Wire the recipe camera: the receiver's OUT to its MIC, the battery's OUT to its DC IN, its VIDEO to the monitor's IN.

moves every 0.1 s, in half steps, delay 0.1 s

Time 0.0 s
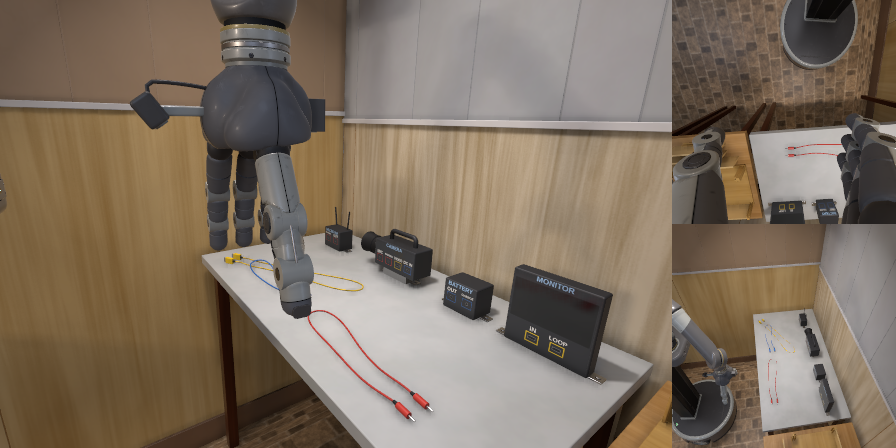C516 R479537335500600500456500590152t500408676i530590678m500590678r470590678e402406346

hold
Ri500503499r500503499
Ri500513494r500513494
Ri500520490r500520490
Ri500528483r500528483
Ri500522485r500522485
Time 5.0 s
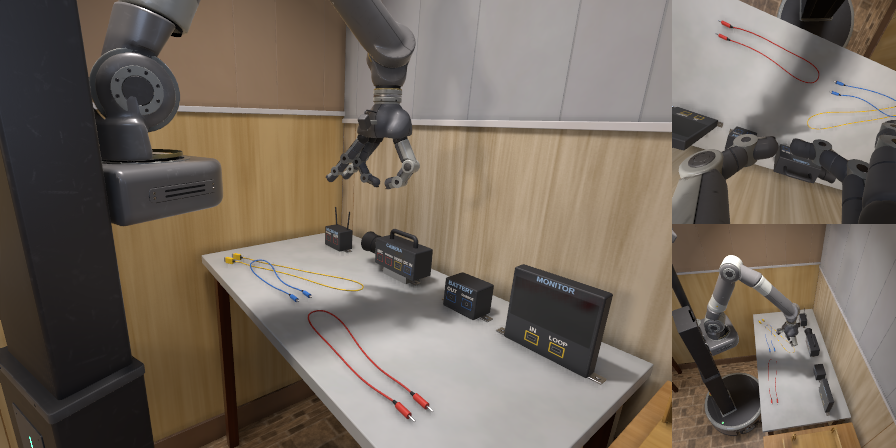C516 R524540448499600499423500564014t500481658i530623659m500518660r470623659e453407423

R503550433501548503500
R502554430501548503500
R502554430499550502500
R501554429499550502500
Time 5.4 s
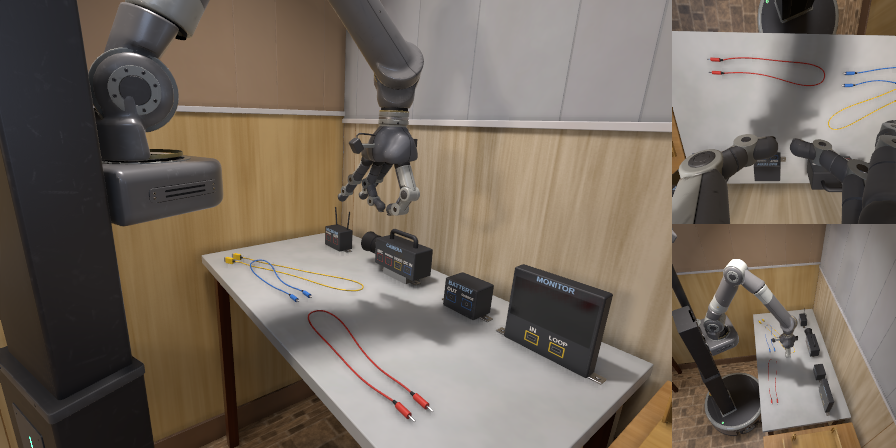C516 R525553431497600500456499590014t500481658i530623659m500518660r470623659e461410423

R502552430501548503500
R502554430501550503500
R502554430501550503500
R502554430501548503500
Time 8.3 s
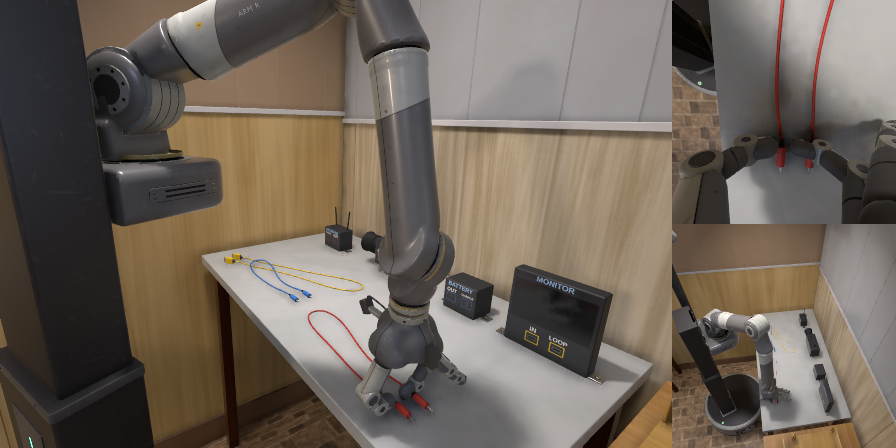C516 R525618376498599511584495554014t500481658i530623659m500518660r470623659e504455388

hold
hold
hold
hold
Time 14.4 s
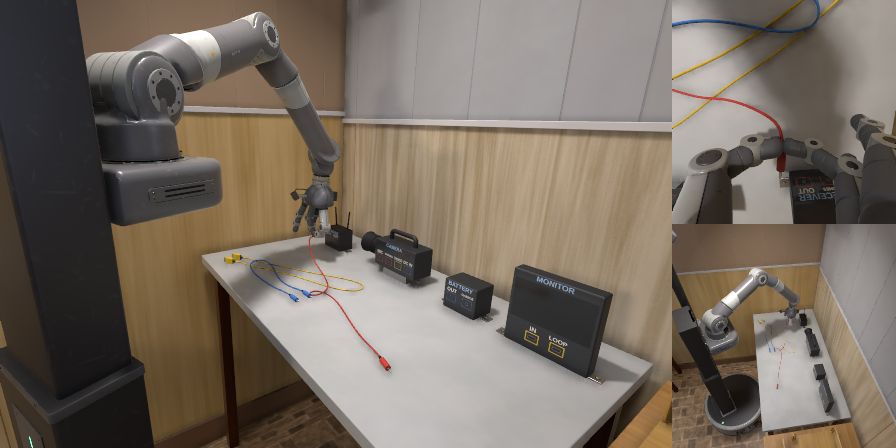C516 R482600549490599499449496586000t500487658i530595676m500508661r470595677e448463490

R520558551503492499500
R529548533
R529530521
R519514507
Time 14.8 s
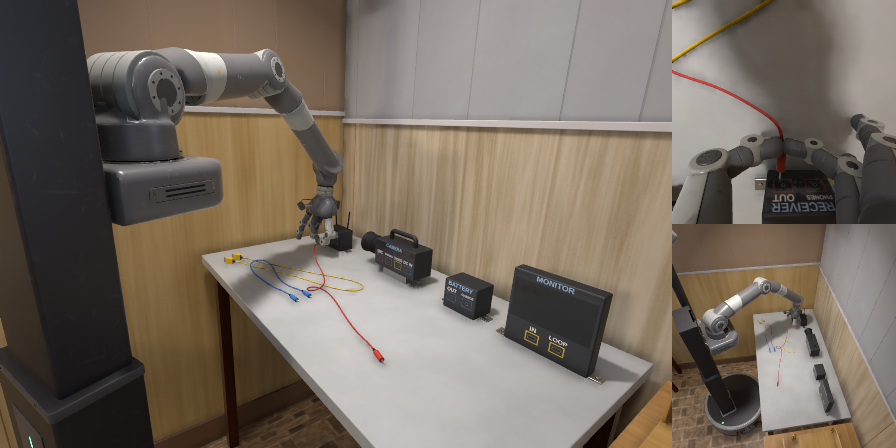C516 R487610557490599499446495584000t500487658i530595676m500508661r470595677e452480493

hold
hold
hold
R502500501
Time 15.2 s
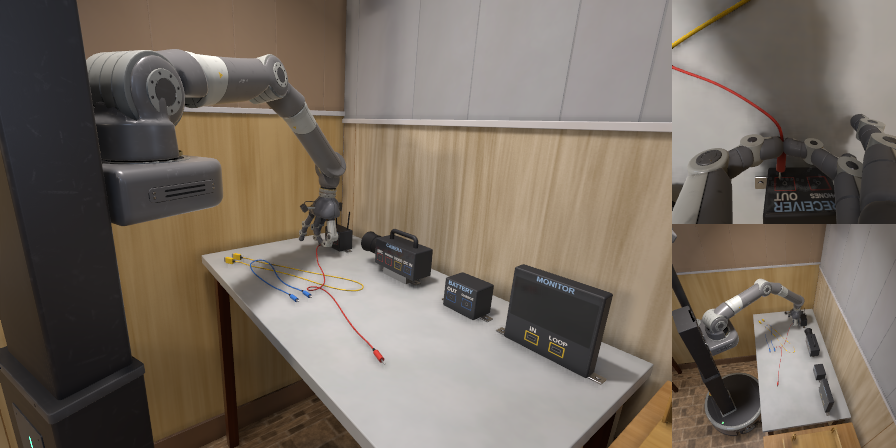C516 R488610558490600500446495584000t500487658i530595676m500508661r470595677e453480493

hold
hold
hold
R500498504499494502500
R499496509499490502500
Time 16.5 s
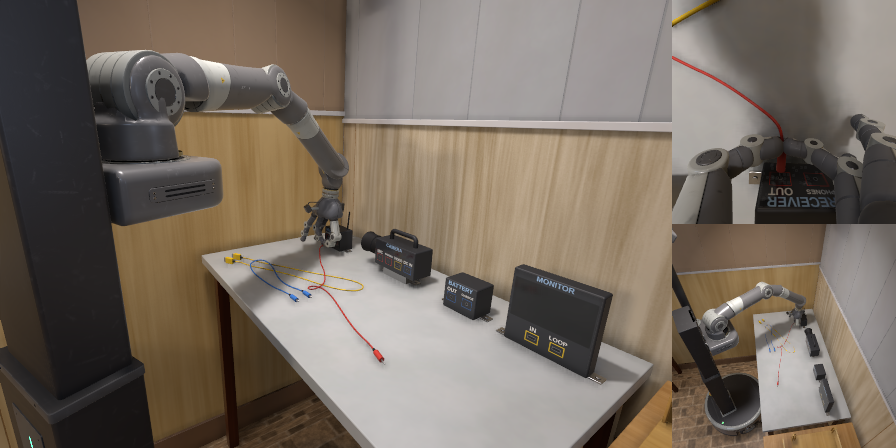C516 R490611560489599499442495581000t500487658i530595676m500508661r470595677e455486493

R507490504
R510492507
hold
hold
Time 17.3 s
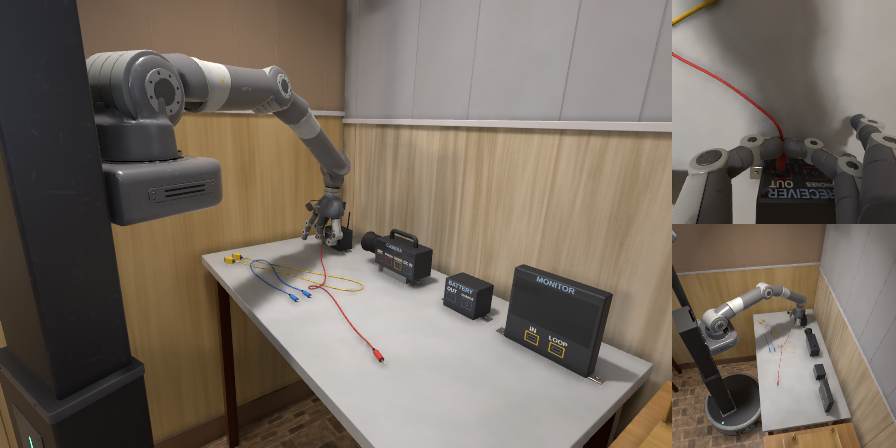C516 R491610561489599499442495581000t500487658i530595676m500508661r470595677e455487492

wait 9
R505494503502500497500t500510494i500501500m500484490r500502499
R507492507504500493500t500516489i500504498m500475482r500504498
R511492509507500493500t500520485i500502499m500469475r500503498
R515492510506500494500t500521485i500500499m500468474r500500499
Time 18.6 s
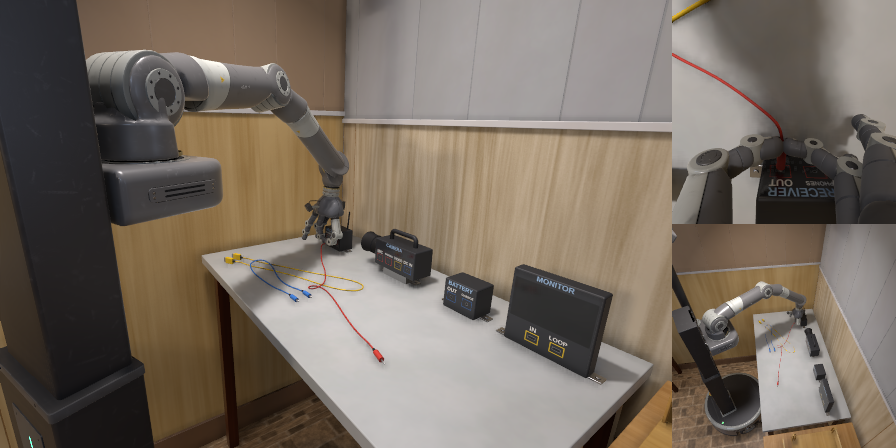C516 R491610562492600501442495581000t500487659i530598675m500508661r470597675e454484493

R518492512503500495500i500498501r500498501
R520490513t500522484i500498501
R522488514m500467473
R522490514
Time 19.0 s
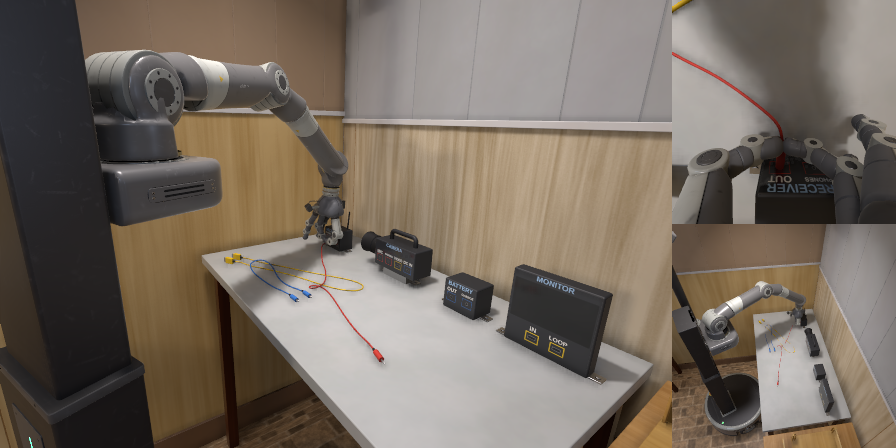C516 R492610562493600501442495581000t500487659i530596676m500508662r470596676e454485493

hold
hold
R508494505
R501498498
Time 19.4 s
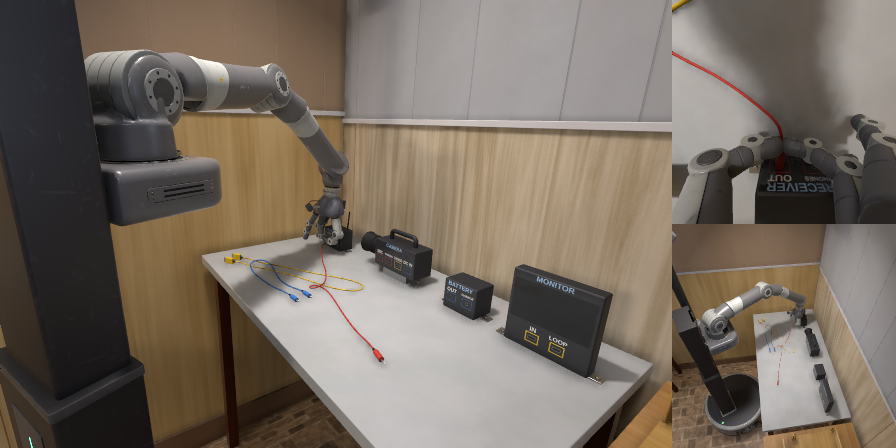C516 R492610562493600502442495581000t500487660i530595676m500507662r470596676e454485493

R499498497t500516488i500507497m500476481r500505497
Rt500503495i500520489m500494492r500511494
Rt500494498i500522487m500508498r500523486
R500496500t500492498i500522484m500511498r500517489
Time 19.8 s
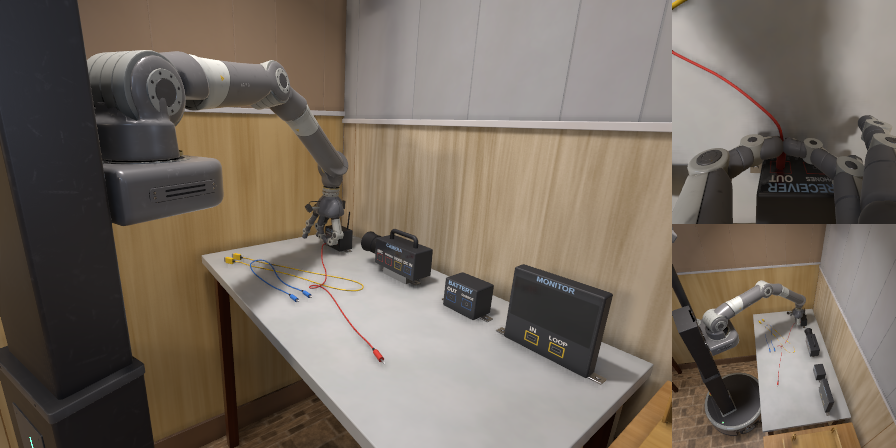C516 R492610562494600502442495581000t500486658i530612667m500509660r470608670e454483493

Rt500492500i500513490m500511500r500515488
R497500501t500496501m500506501r500509492
Rm500501500
R501500498m500499500
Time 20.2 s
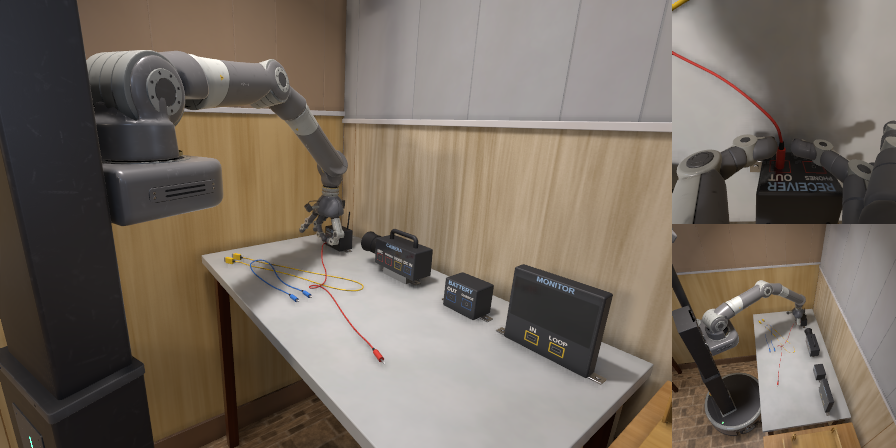C516 R492610562494600502442495581015t500480658i530625657m500519660r470623658e454483493

R501500498
hold
hold
R495480497
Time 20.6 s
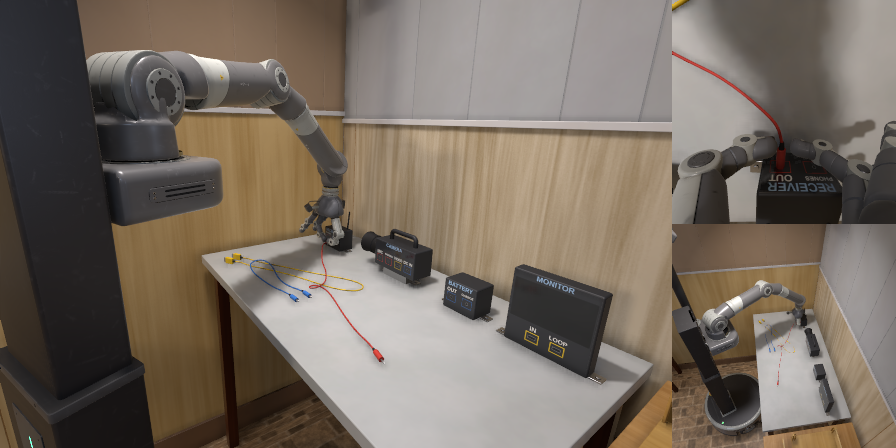C516 R492610562494600502442495581015t500480658i530625657m500518660r470624657e454483493

R488460490
R475446472500502500500
R467446452500508500500
R480458428499518502500e480412480
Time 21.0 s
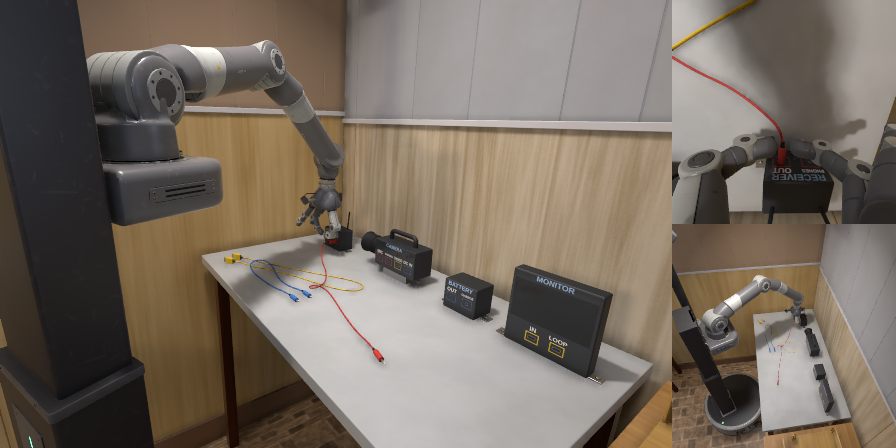C516 R488601558494600503443494582015t500480658i530625657m500518660r470624657e451473492

R503478407497528501500
R518494398496534502500
R526498398498536503500
R527500396499536502500
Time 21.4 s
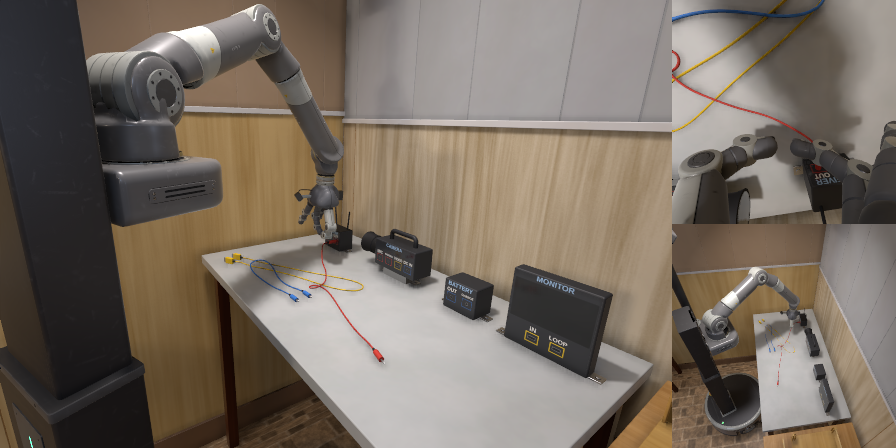C516 R490597535494600504466494594014t500480658i530625657m500518660r470624657e451453484

R526500398499536502500
R525500399499536502500
R526500398499536502500
R526500398498536503500
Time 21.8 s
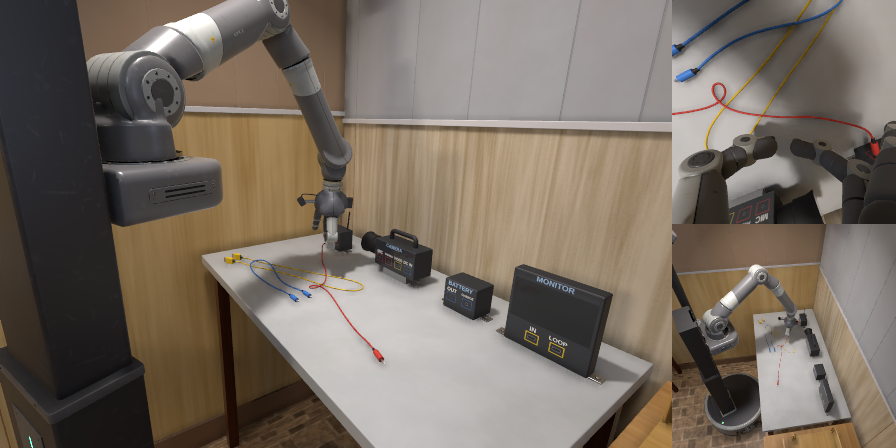C516 R495597512494600506493494600014t500480658i530625657m500518660r470624657e458444476

R527500399498536503500e530476465
R527500399499536502500e531478463
R526500398499536502500
R526500398499536502500
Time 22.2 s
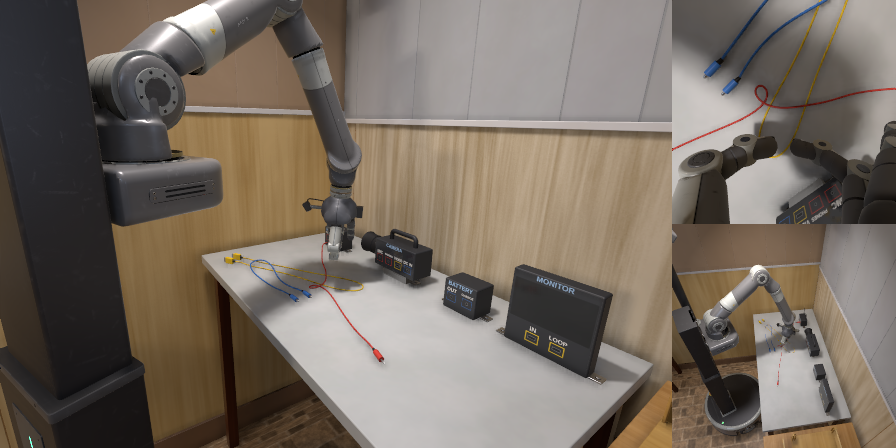C516 R500597492494600507518494598014t500480658i530625657m500518660r470624657e463440469

R526500398499536502500
R525500399499536502500
R525500399500536500500
R526500398500534500500
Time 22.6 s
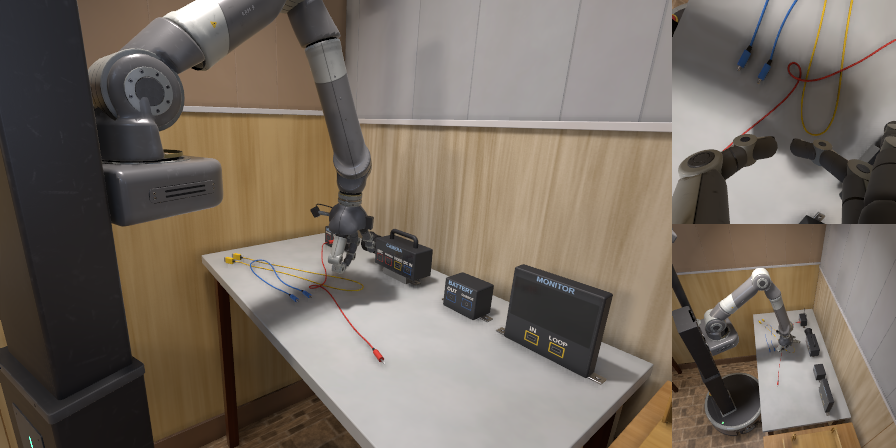C516 R507597467496600508548494588014t500480658i530625657m500518660r470624657e476435453

R526500398501534503500
R526500398501536503500
R526500398500536500500e534496436
R526500398500536500500
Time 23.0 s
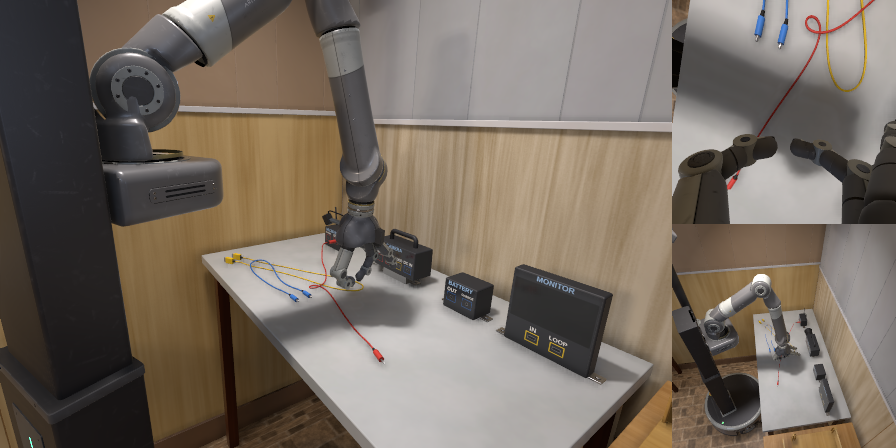C516 R512597447497599510567495574014t500480658i530625657m500518660r470624657e483434441

R525500399501536503500
R526500398502536501500
R525502399500536500500
R523508405500534500500
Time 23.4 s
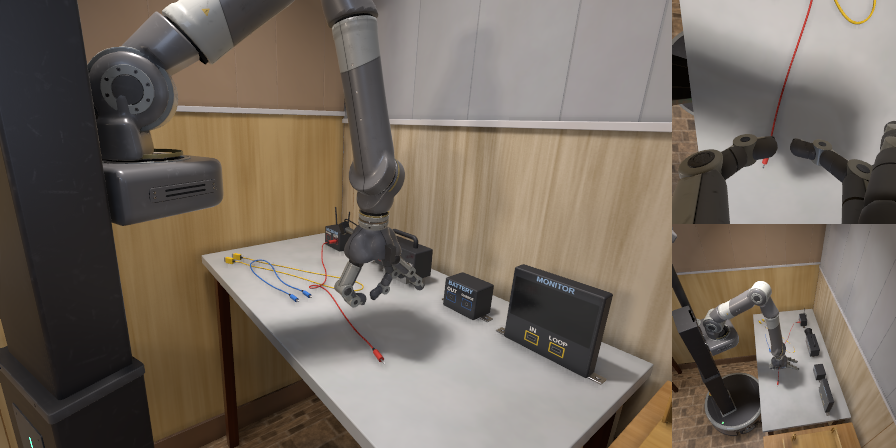C516 R518597421500599511587495549014t500480658i530625657m500518660r470624657e491433422

R522516419500530500500
R514526442500520500500
R506532468500510500500
R503520488500504500500
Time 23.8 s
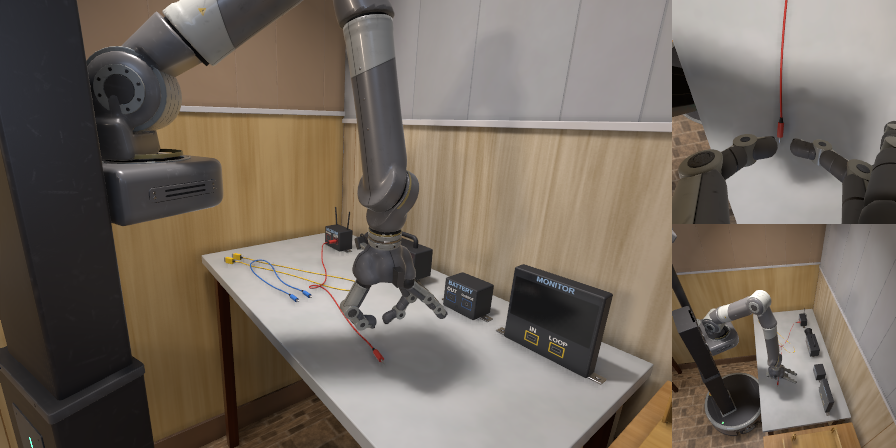C516 R521602408501599512594495534014t500480658i530625657m500518660r470624657e496438411

hold
R499500502
hold
hold
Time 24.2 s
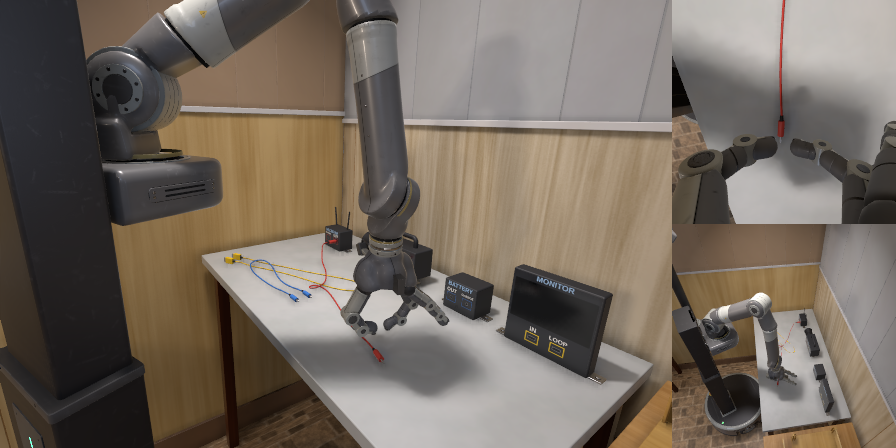C516 R521603408501599512594495534014t500480658i530625657m500518660r470624657e497439411

hold
R495518511
R492538523e519530496
R493550526e526540486
R495552523
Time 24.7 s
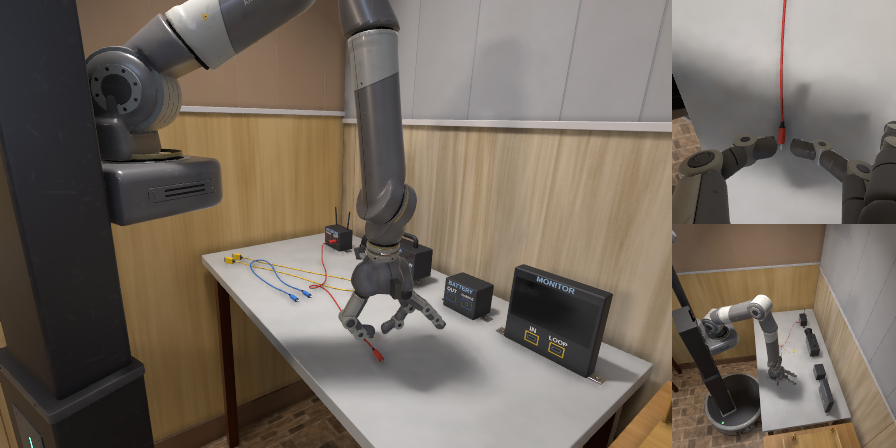C516 R520609411501599512594495534014t500480658i530625657m500518660r470624657e500445409

R497544512
R500530504
R501514503
hold
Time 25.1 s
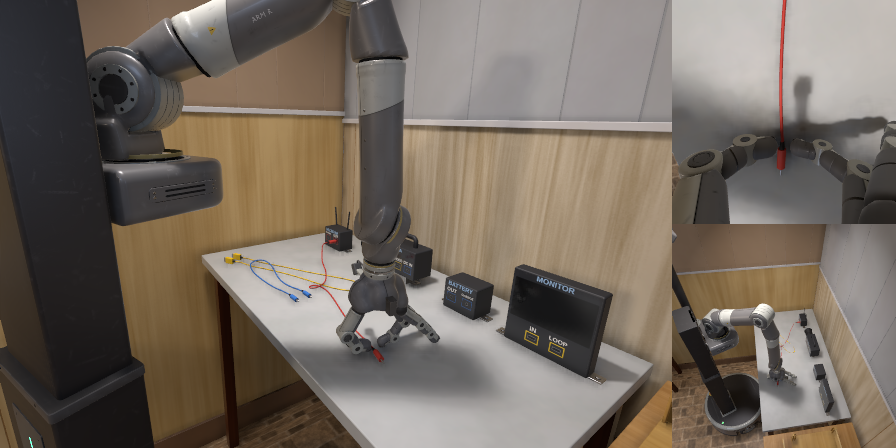C516 R519617413501599512594495534014t500480658i530625657m500518660r470624657e504451404

R500500500
Rt500505499m500496500
hold
Rt500505500m500495501
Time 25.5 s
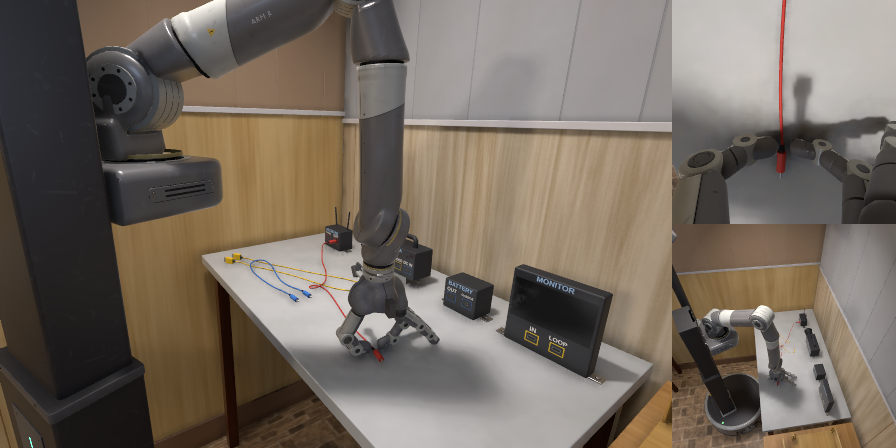C516 R519617413501599512594495534011t500482658i530625657m500516660r470624657e504451403

Rt500504500m500495500
Rt500503500m500495500
Rt500504500m500495500
Rt500504500m500496500
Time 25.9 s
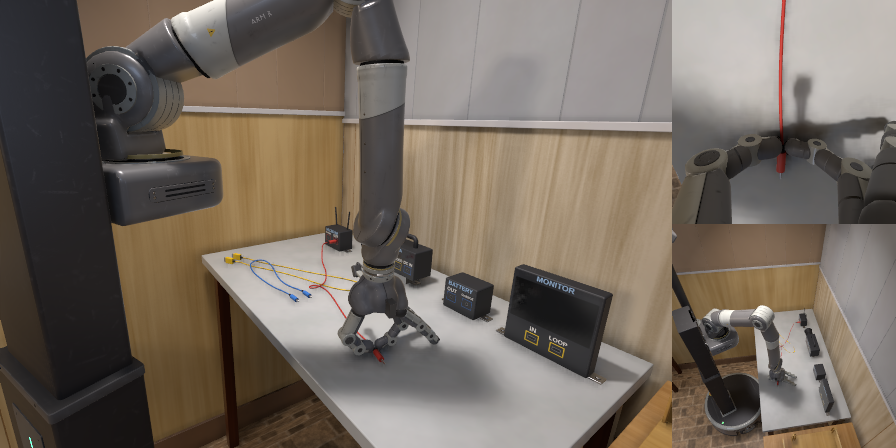C516 R519617413501599512594495534001t500486658i530625657m500510660r470624657e504451403

Rt500504500m500497500
Rt500501499m500497499
Rt500503498i500498502m500494497r500497503
Ri500495504m500493496r500495504
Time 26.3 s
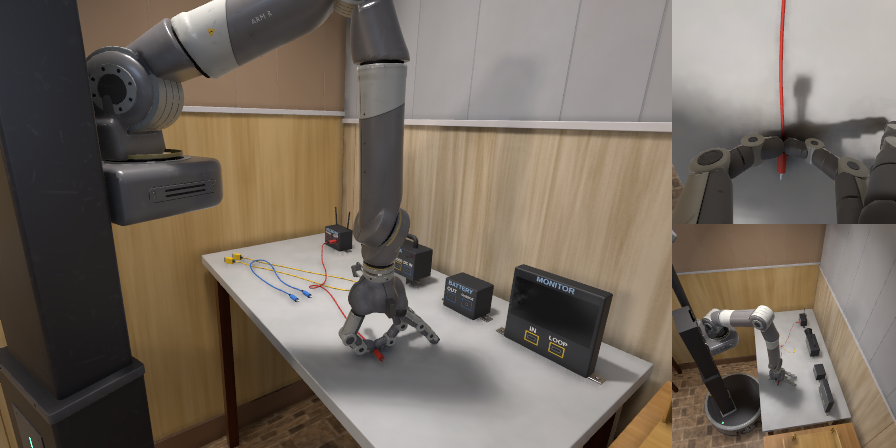C516 R519617413501599512594495534000t500488659i530625657m500509661r470624657e504451403

R500496500t500504497i500494505m500493496r500493506
R500480500i500493505m500492496r500492506
R499460502500498500500t500505497i500492506m500491495r500492506
R499432509500494500500i500492506r500492506
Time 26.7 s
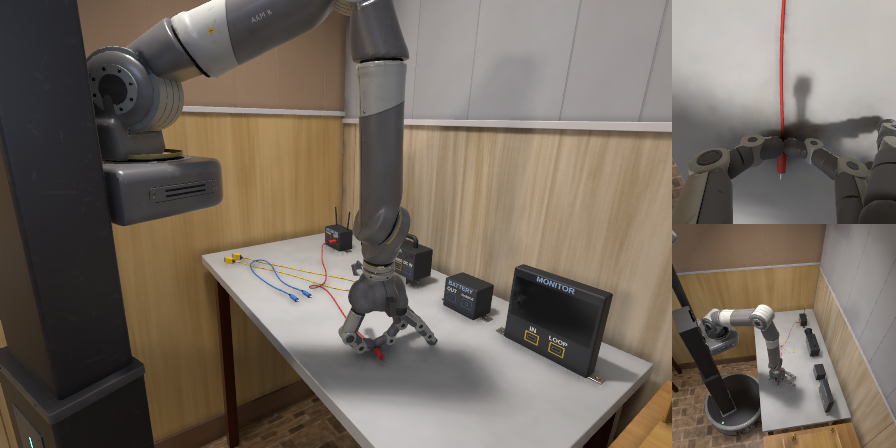C516 R520614413501599512594495534000t500488658i530617663m500508661r470616663e502447407

R497414519500488500500t500506496i500492505m500490494r500492505
R496426543497476501500i500492505m500489494r500492505
R495450563497462501500t500507495i500492505m500489493r500492505
R494476579497452501500i500492505m500488493r500492504
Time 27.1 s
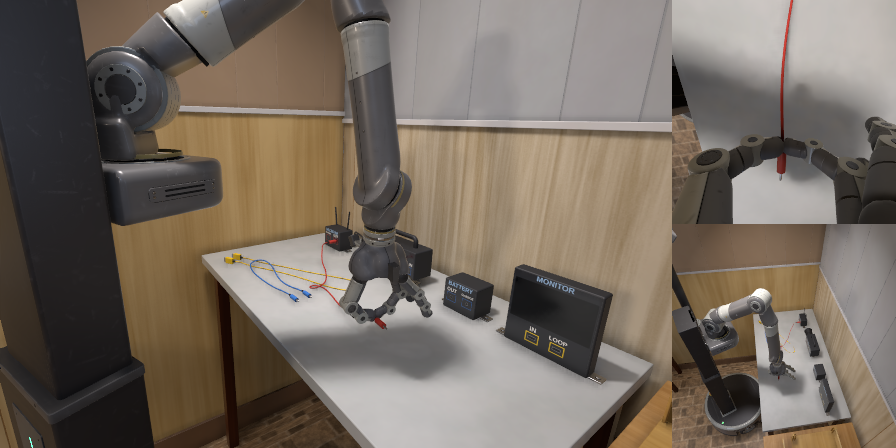C516 R519598420500599511588494547000t500488658i530608669m500508661r470607670e491434423

R493494584498450499500i500492505r500492504
R492502586498450499500i500493503r500493504
R494500587500448500500
R494500587500448500500i500497501r500496502
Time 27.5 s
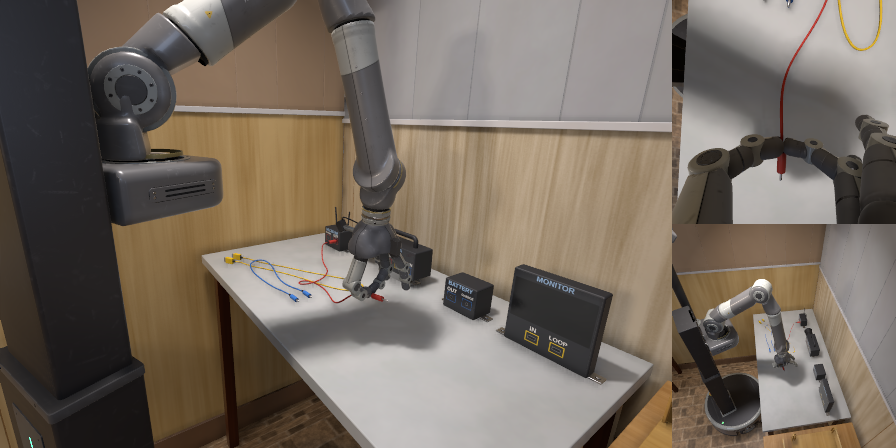C516 R518597436497599510568495573000t500488658i530599674m500508661r470599674e488434433

R492500586498450499500i500497501e474510562
R492500586499450497500e474510559
R492500586501450498500
R493500584501448498500
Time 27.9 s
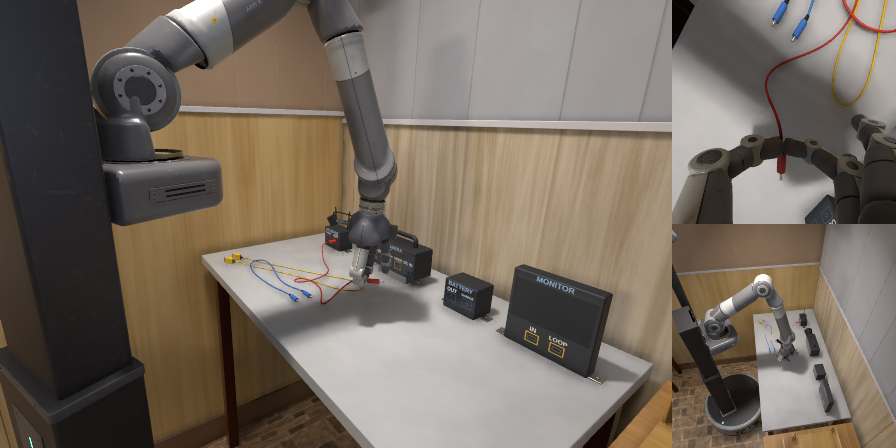C516 R516597458494600507529495596000t500488658i530595676m500508661r470595676e481437449

R495500585501448498500
R494498587501450498500
R492500586499450497500
R492500586499450497500
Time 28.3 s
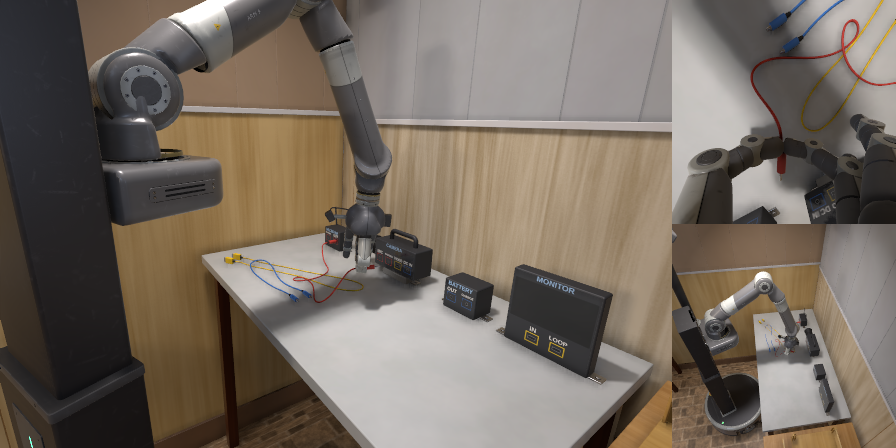C516 R515597474493600505494494600000t500488658i530595676m500508661r470595676e478439456

R494500587501450498500
R497506582501452498500
R505514577501458498500
R516530567501468498500e504552534
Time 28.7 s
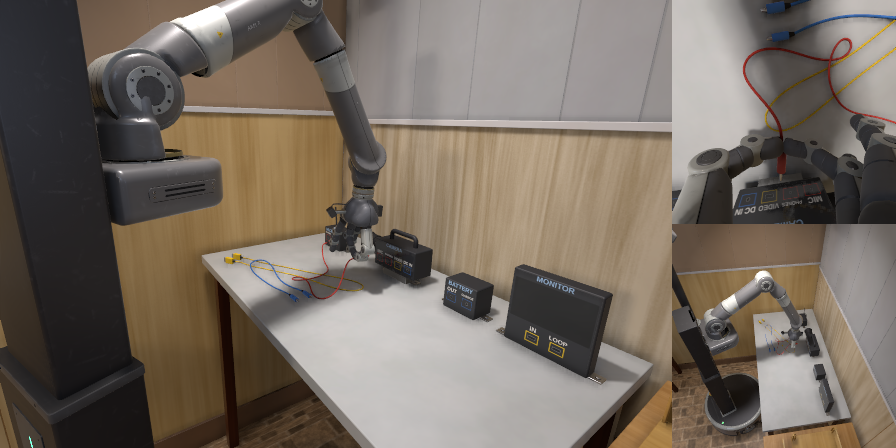C516 R514598495493600502453495588000t500488658i530595676m500508661r470595676e474447466

R526544555503480499500e512562529
R531538537502492501500e517554518
R529524521e515538510
R518510509501500498500e509518504
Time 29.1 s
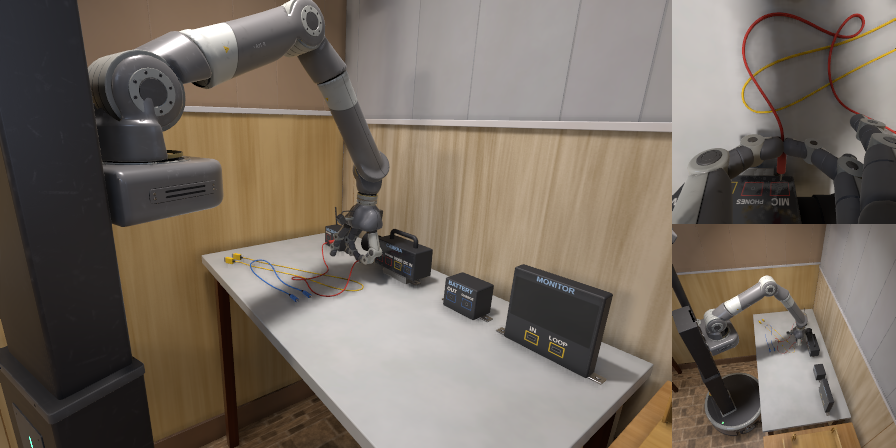C516 R519605505492600501442495581000t500488658i530595676m500508661r470595676e476456470

R505504503
hold
hold
hold
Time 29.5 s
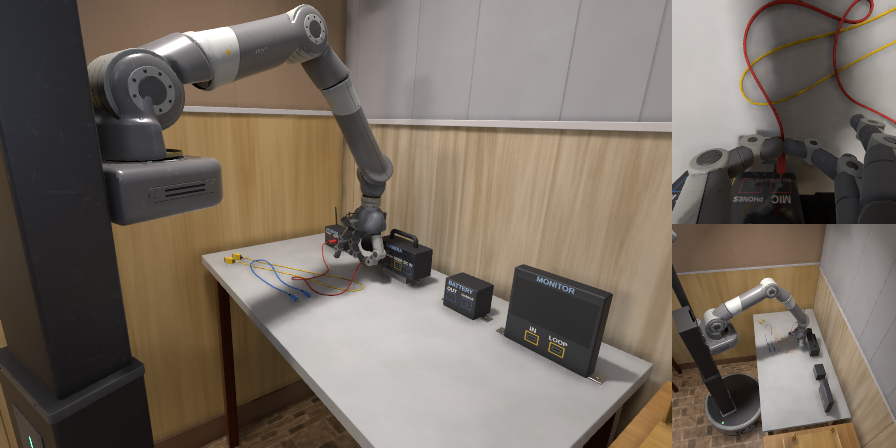C516 R521606507493600501442495581000t500488658i530595676m500508661r470595676e477459471

R504498505
R511500509
R511504509
R508506505
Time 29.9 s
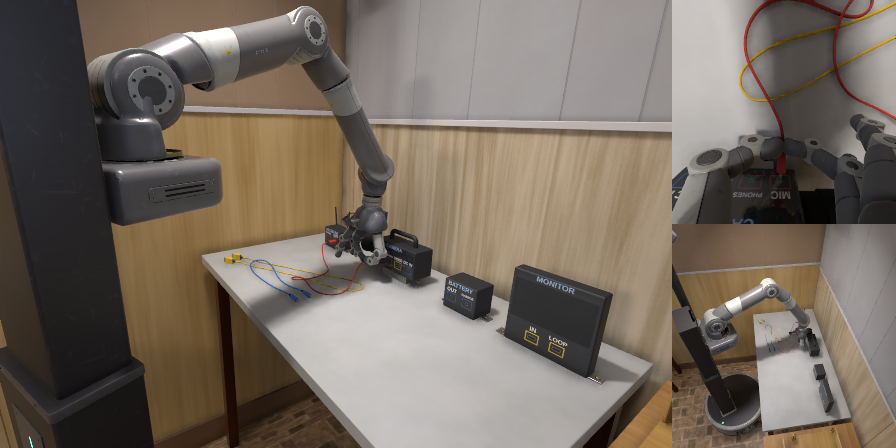C516 R523607508493600501442495581000t500488658i530595676m500508661r470595676e478460471

R507508504
R508506505
R507498504
R505490503
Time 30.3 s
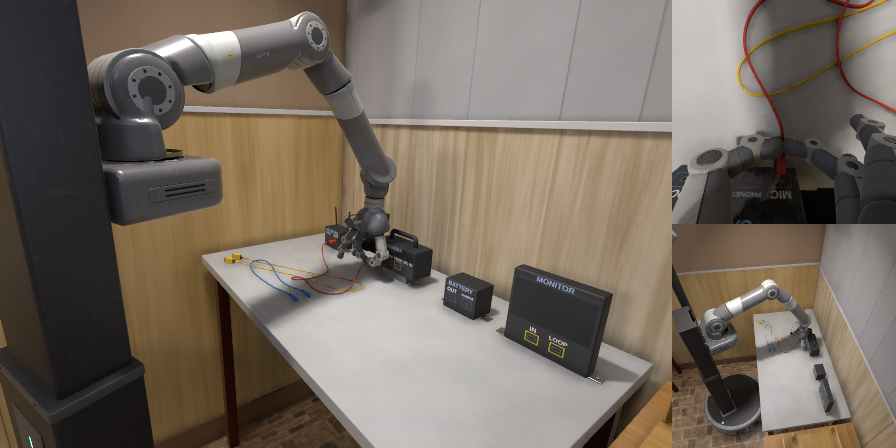C516 R524608509493600501442495581000t500488658i530595676m500508661r470595676e478462472

R507488504
R510490507
hold
hold
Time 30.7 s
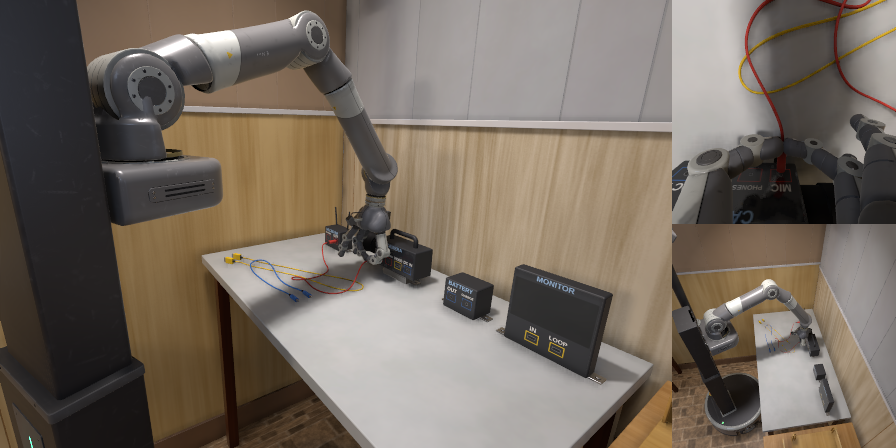C516 R525606510493600501442495581000t500488658i530595676m500508661r470595676e478462472

hold
R503494502t500513492i500503499m500480487r500503498
R505490503501498498500t500519487i500504499m500471478r500504498
R508492505503492495500t500521485i500502500m500469475r500502499
R512494508504488493500i500499501m500468474r500499501
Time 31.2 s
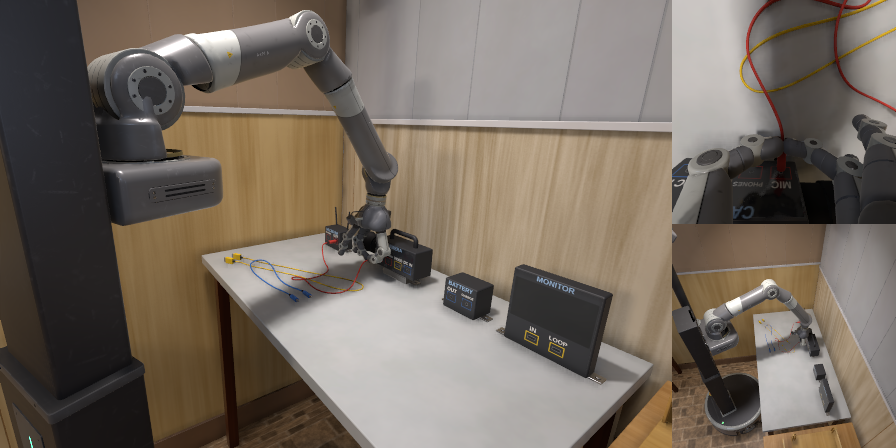C516 R525606510493600501441495581000t500488659i530598675m500508661r470597675e478461471

R517494511506488494500t500522484i500497501
R519492515506490494500r500498501
R522492514
R521490516
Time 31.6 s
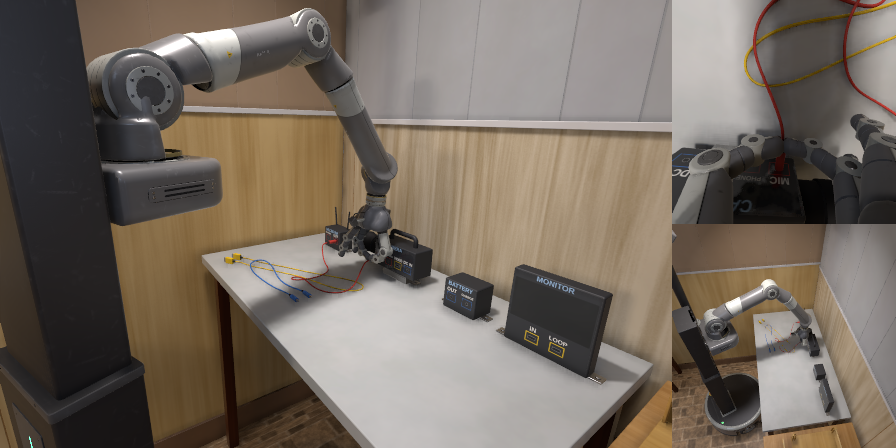C516 R526606510495600503435494576000t500488659i530595676m500508661r470595676e479461470

R524490518i500499500m500467473r500499500
R529488518
R530488520
hold
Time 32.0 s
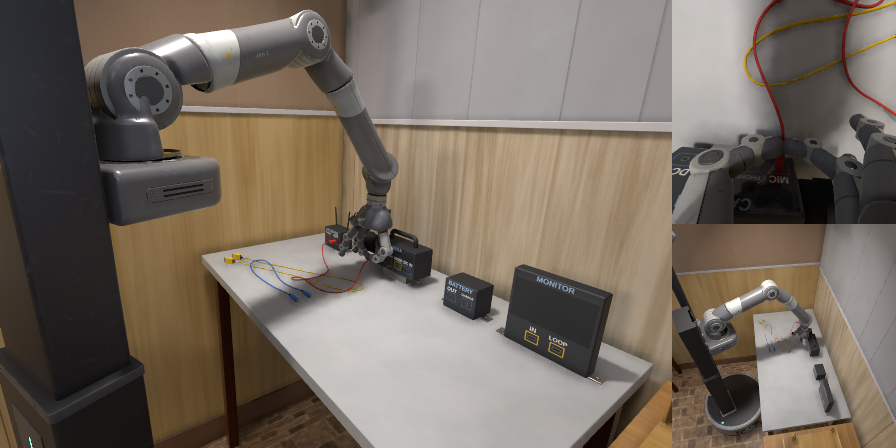C516 R526606511494600503435494576000t500488660i530594676m500508662r470594676e479462470

hold
R515496510
R502500501i500501500r500501500
R500502500t500515488i500508496m500476481r500508496
R500500500t500502495i500517491m500494493r500517491
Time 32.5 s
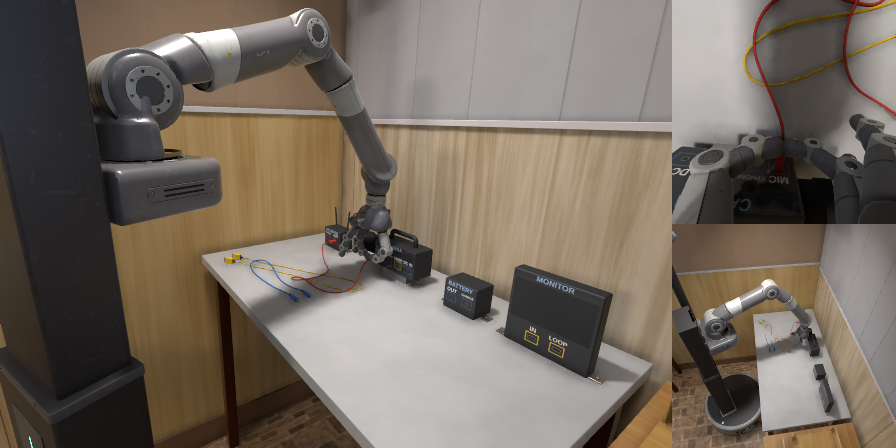C516 R526606510496600504435494576000t500488660i530594676m500508662r470595676e479461470

Rt500493498i500522487m500508498r500522487
Rt500492499i500517489m500511499r500517489
Rt500491500i500514490m500512501r500514490
Rt500495500i500510492m500506501r500509492
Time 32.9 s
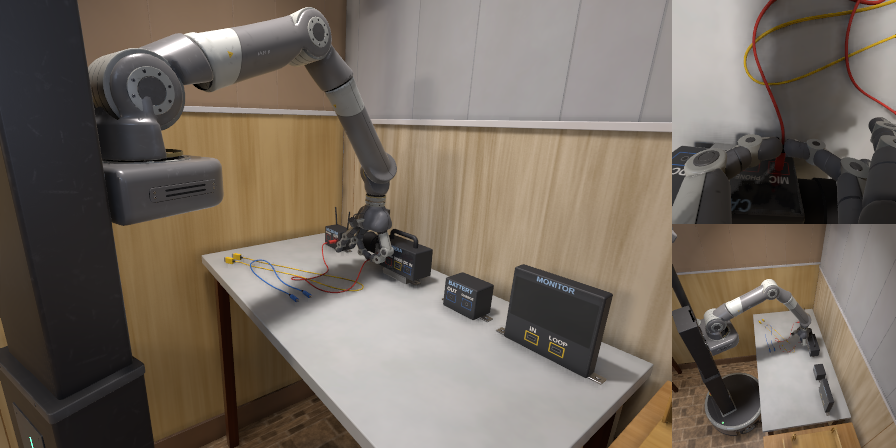C516 R526606511496600504435494576005t500484657i530615665m500513659r470615664e479460470

Rt500499500m500501500
hold
Rr500505496
Rr500505496
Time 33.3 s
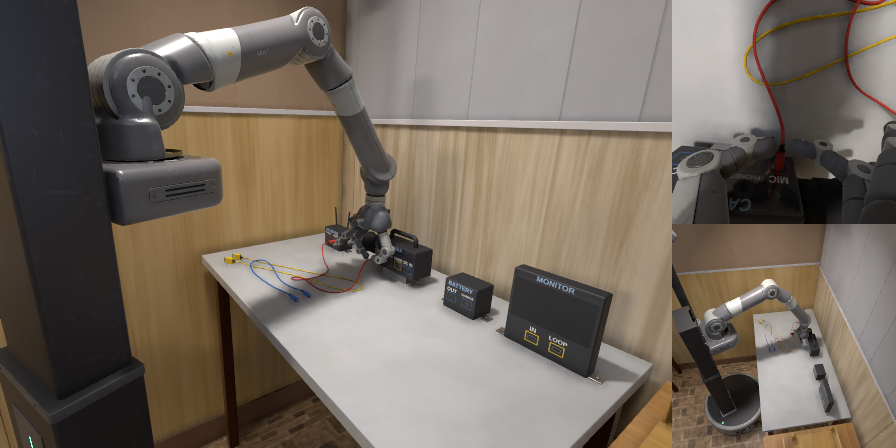C516 R526606511496600504435494576015t500480658i530625657m500518660r470620661e479460470

hold
hold
R493480496
R485462490500502500500
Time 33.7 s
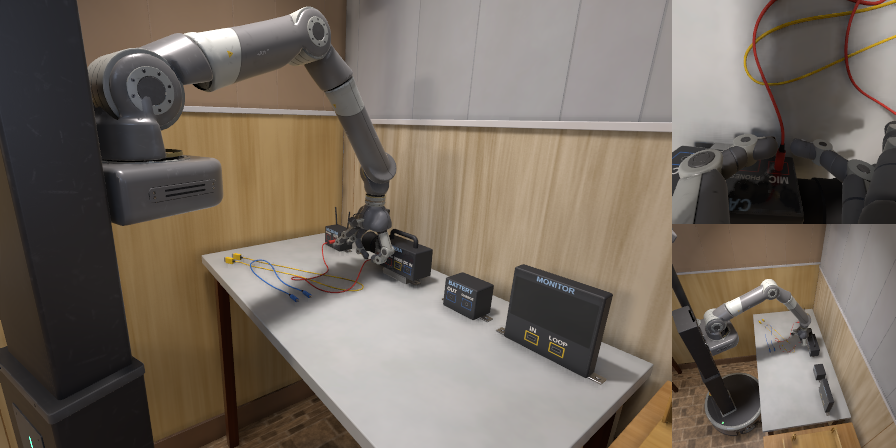C516 R526606510496600504435495576014t500480658i530625657m500518660r470624657e479458470

R465456477500508500500
R444466461499516502500
R437478454499530502500
R438492453498546503500e461460501
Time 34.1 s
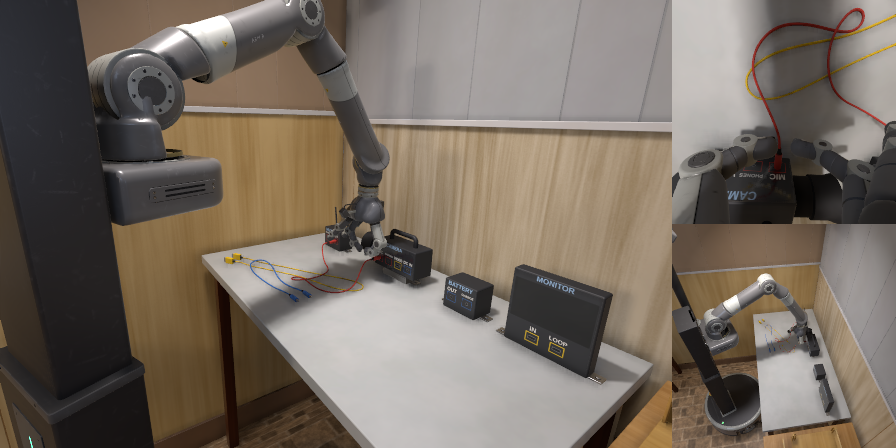C516 R519598505497600505440494580014t500480658i530625657m500518660r470625657e475449467

R439498454497554505500e463470505
R440500456497556505500
R443500456498556503500
R441500455500556504500
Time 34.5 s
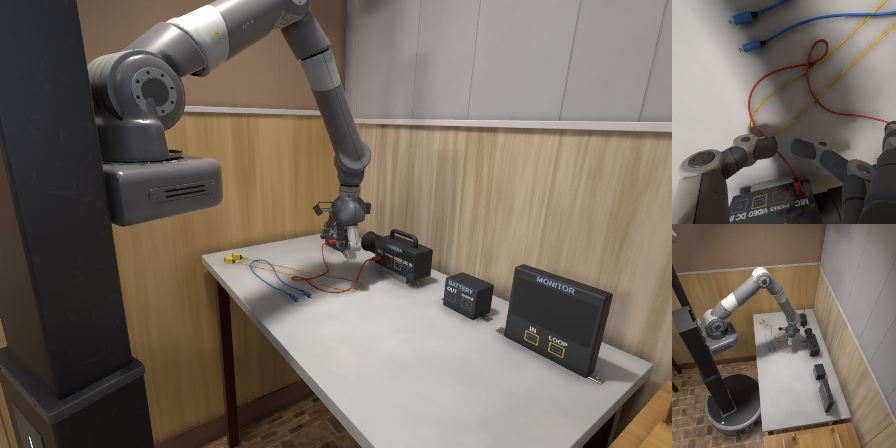C516 R503597494496600505480494598014t500480658i530625657m500518660r470625657e466440467

R441500455500558504500
R443500456500558504500
R442500458500556504500
R441500455501556506500
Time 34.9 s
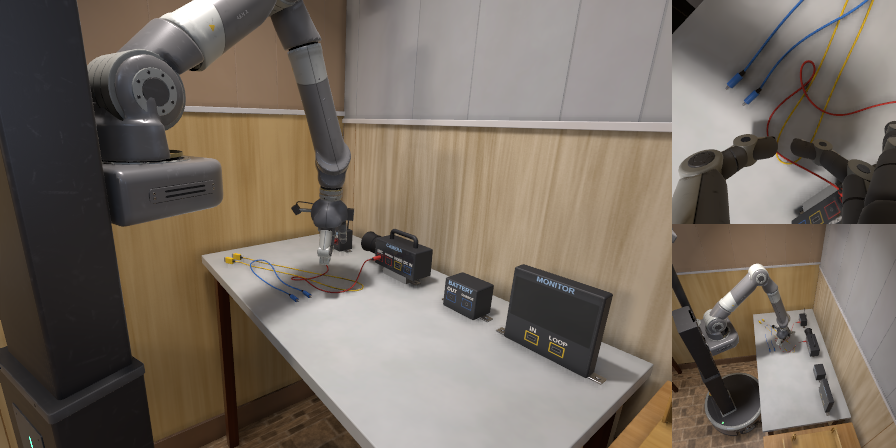C516 R490597484496600507525494597014t500480658i530625657m500518660r470625657e464434463

R441500455501556506500
R446502455502554504500
R455508463502544504500
R465510470501534503500
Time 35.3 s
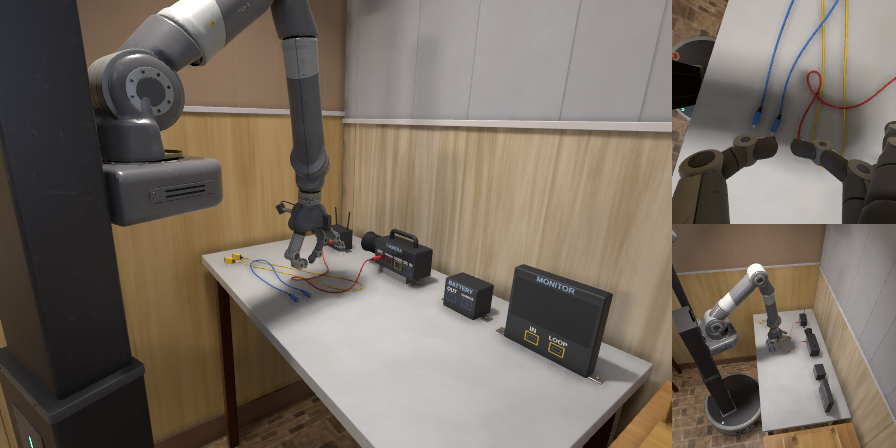C516 R478597475497599510563494578014t500480658i530625657m500518660r470625657e474431451

R470512476501530503500
R475520484502522501500
R483530489502516501500
R492524495
